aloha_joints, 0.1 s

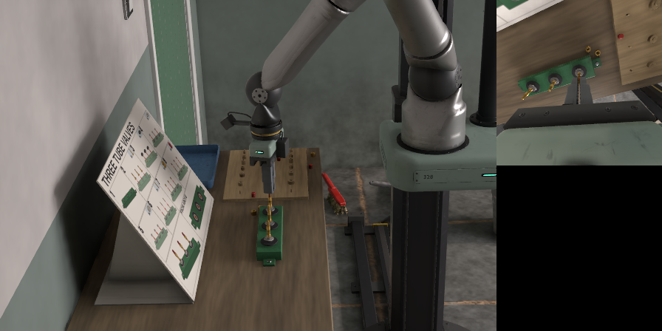R joints 27 34 -47 124 40 39 2, 211 -376 88, 1 0 -100, -97 24 -1, 4. Torso joints 520. Base. Camera 1824 -294 893, -90 -7 -42, -5 100 -6
[0.467, 0.585, -0.815, 2.163, 0.705, 0.682, 0.038, 0.03, 0.520, 0.000, 0.000, 0.000]

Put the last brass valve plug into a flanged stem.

[0.471, 0.588, -0.810, 2.163, 0.709, 0.678, 0.034, 0.00, 0.520, 0.000, 0.000, 0.000]
